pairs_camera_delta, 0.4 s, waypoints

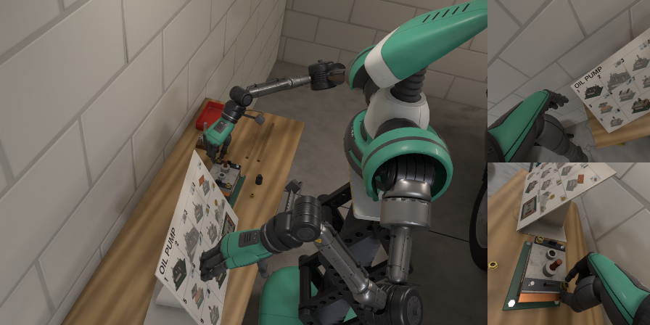R -86 -15 1570, -10 73 67, -66 46 -60, 9, tips 15 30 124, 15 63 125, 6 44 72, -10 40 64, -21 39 58. L -16 215 943, -11 74 67, 99 14 0, 96, tips 15 12 123, 21 -106 124, 4 -106 125, -13 -107 122, -28 -104 102. Base. Camera 1132, 11 -74 -67

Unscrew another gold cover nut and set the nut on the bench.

R: position x=+0 y=+1 z=-1 rotation rx=-1.7 ry=+8.2 rz=+7.9 grip=-6 thumb thumb_x=+0 thumb_y=+3 thumb_z=+0 index index_x=+0 index_y=-3 index_z=+0 middle middle_x=+0 middle_y=+0 middle_z=+3 ring ring_x=+0 ring_y=+0 ring_z=+3 little little_x=+0 little_y=+0 little_z=+2 | L: position x=-1 y=+1 z=+0 | base forward=+0 left=+0 turn_left=+0.0
